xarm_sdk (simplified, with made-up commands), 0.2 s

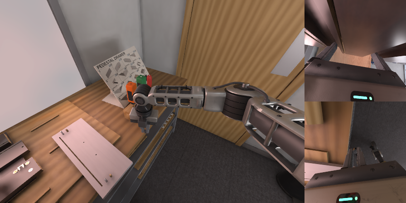R 449 -8 81, 0 0 -100, -26 -96 0, 12. L 215 746 39, -55 46 -70, -64 -77 0, 104. Base. Camera 124 -8 543, 75 -8 -66, -10 -99 0
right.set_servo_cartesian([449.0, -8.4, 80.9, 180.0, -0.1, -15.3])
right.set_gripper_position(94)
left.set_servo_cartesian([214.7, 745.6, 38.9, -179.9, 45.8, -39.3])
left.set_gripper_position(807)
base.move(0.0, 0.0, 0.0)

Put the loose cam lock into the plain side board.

right.set_servo_cartesian([449.1, -8.4, 81.0, 180.0, -0.1, -15.3])
right.set_gripper_position(0)
left.set_servo_cartesian([214.6, 745.7, 38.8, -179.9, 45.8, -39.3])
left.set_gripper_position(514)
